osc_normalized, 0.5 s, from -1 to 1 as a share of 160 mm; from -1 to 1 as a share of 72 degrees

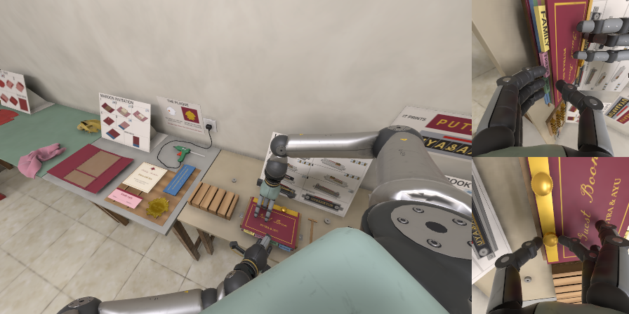R 395 -321 79, -3 4 -100, -64 77 5, 24, tips 0 -22 145, 23 77 145, 0 20 147, -23 78 145. L 258 -231 67, 37 -72 -58, 26 -52 81, 16, tips 0 18 144, 23 -16 147, 0 -16 147, -23 -16 146. Base. Head -26 46. Camera 125 -37 756, 62 -30 -72, -44 -90 0

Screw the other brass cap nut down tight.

[-0.003, -0.001, -0.005, 0.003, 0.001, 0.260, 0.55, 0.000, 0.000, 0.000, 0.000, 0.099, -0.056, 0.000, 0.000, 0.000, 0.000, 0.127, -0.079, 0.000, 0.000, 0.000, 0.000, 0.000, 0.000, 0.74, 0.000, 0.000, 0.000, 0.000, -0.005, 0.006, 0.000, 0.000, 0.000, 0.000, 0.000, 0.000, 0.000, 0.000, 0.000, 0.000, 0.000]
